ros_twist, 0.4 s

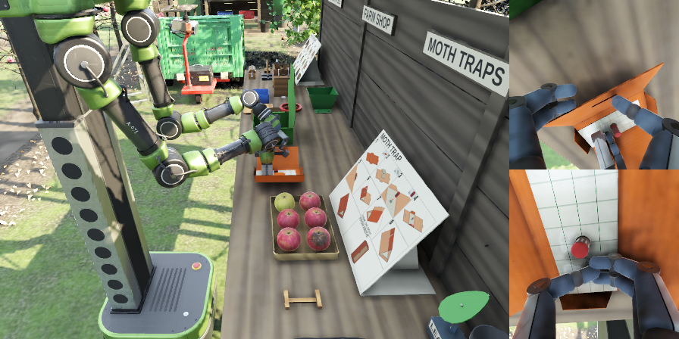R 512 86 -1, 1 1 -100, 0 -100 -1, 0, tips 0 -2 125, 12 3 128, -12 3 127. L 546 229 51, 18 -5 -98, 84 -51 18, 45, tips 0 31 129, 12 -30 131, -12 -31 130. Base. Camera 509 -1011 732, -4 85 -53, 100 2 -3

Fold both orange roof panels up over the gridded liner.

right_twist: {linear: {x: 0.000, y: 0.000, z: 0.000}, angular: {x: 0.00, y: 0.00, z: 0.00}}
right_gripper: {position: 0.000}
right_thumb: {thumb_x: 0.000, thumb_y: 0.000, thumb_z: 0.000}
right_index: {index_x: 0.000, index_y: 0.000, index_z: 0.000}
right_middle: {middle_x: 0.000, middle_y: 0.000, middle_z: 0.000}
left_twist: {linear: {x: 0.001, y: -0.101, z: 0.064}, angular: {x: 0.00, y: 0.00, z: 0.00}}
left_gripper: {position: 0.044}
left_thumb: {thumb_x: 0.000, thumb_y: 0.000, thumb_z: 0.000}
left_index: {index_x: 0.000, index_y: 0.000, index_z: 0.000}
left_middle: {middle_x: 0.000, middle_y: 0.000, middle_z: 0.000}
cmd_vel: {linear: {x: 0.000, y: 0.000}, angular: {z: 0.000}}
